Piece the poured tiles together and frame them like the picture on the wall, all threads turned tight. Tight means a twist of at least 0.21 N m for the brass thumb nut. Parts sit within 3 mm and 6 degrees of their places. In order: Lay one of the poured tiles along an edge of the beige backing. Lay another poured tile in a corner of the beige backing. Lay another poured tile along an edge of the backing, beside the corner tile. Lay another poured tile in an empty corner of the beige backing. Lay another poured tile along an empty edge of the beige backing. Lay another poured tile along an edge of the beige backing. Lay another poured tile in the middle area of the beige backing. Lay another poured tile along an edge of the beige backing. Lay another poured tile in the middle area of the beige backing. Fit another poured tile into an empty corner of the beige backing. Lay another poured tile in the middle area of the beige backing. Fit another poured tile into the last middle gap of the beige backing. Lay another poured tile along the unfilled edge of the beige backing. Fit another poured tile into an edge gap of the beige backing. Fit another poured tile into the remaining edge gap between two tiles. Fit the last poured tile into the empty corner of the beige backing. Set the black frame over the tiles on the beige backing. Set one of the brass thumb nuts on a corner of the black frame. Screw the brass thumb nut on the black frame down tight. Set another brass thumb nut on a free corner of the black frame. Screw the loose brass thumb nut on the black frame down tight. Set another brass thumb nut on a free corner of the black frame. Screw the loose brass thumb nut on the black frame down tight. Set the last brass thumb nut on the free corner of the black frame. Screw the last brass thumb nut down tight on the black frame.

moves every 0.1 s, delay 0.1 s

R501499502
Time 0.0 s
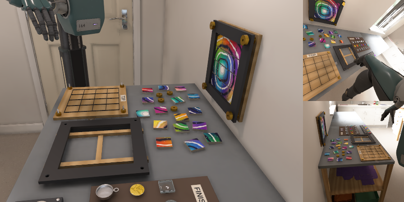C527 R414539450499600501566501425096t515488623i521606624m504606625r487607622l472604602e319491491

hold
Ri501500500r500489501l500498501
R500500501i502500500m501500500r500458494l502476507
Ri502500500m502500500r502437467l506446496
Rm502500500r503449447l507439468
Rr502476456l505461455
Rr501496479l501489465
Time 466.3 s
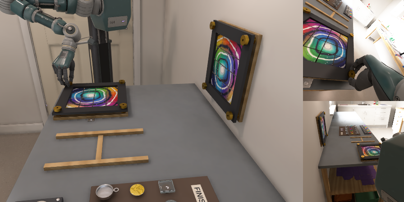C527 R409600494500600500476500403019t514531624i524566625m505564625r490540561l479540555e341519538

Rr500501497l500501498
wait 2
Rt504521493r499501499l500501498
R502499501
hold
Rm500491497r500502499
Rt504524491i498485496m500489496
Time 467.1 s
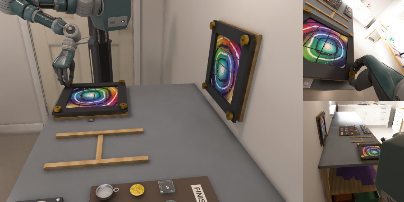C527 R409600494500600500476500403019t514531624i524566625m505564625r490542556l478542551e341519538

Rt505527489i498483495m500488495
Rt505530487i498482494m500487494
R502499502499502500500
R502499501499507499500
R502499501500511499500
R502499501501512500500
R502499501500512500500
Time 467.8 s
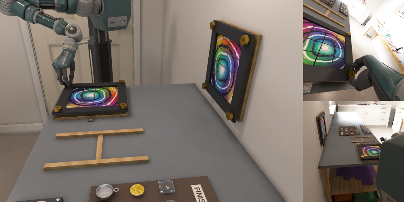C527 R409600494500600500466500406018t512532623i525566625m505564625r490543556l478542551e342520536

R502499501500513500500t509529488i496482494
R502499501500513500500
R502499501500513500500
R501499501500513500500
R501499502500513500500
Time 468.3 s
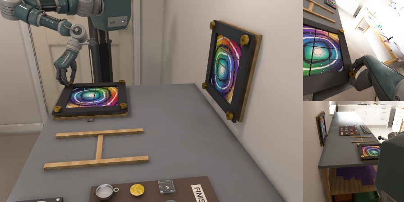C527 R410600494500600499447499415018t511532623i525564625m506565625r490543556l478542551e346525531

R501499502501513500500t511529488m500484494
R500499502501513500500
R500499502500512500500
R500499502500509500500t514529488m499483493
R500499502500506500500
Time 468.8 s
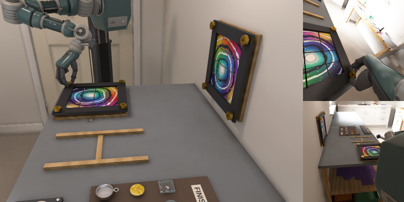C527 R410600493500600499431499427018t510532623i525564625m507566626r490543556l478542551e350528527

R500499502500505500500
R500500503500505500500
R500500503501505500500t516530487m499482492
R500499501500500500500
hold
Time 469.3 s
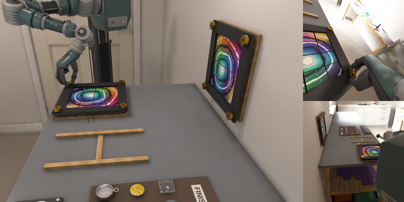C527 R410600493500600500427500432018t510532623i525564625m505566625r490543556l478542551e351529526

hold
Rt516530487i495483493
hold
Rt513527489i496484494m501486494
Rt507513497i499492498m501493498
Rt499500500i501500500m499500500
Rt500499500i500501500m499501500
Rt501499500i500502500m500501500
